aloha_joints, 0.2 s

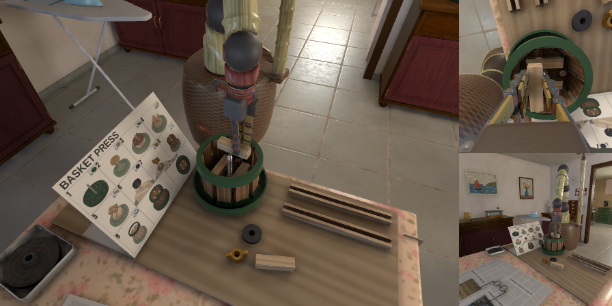R joints -37 -5 41 111 1 34 -55, 352 247 975, -2 0 -100, 100 2 -2, 26. Torso joints 264. Base. Camera 852 516 1519, -60 -36 -71, -52 86 0
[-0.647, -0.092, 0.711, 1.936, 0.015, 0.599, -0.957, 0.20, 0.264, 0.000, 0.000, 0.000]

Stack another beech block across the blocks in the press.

[-0.645, -0.040, 0.758, 1.919, 0.017, 0.514, -0.961, 0.13, 0.264, 0.000, 0.000, 0.000]
